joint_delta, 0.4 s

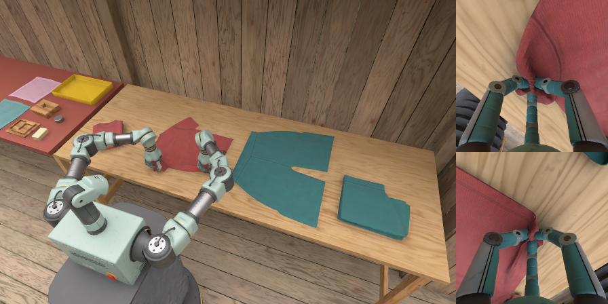R joints 92 19 -98 65 -117 101 15, 614 -137 13, 0 -1 -100, -100 2 0, 10, tips 0 -13 144, 11 6 144, -11 6 144. L joints 91 29 -94 89 -122 104 27, 541 144 13, 0 0 -100, 100 -1 0, 8, tips 0 12 143, 10 -5 144, -11 -6 144. Torso joints 243. Base. Camera -259 -606 1226, 63 25 -74, 34 -94 -3

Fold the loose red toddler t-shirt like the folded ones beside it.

R497497498492501500495522t500489504i511506504m490506503 L497498498495501499497524t500513504i512493504m490494503 B500500500
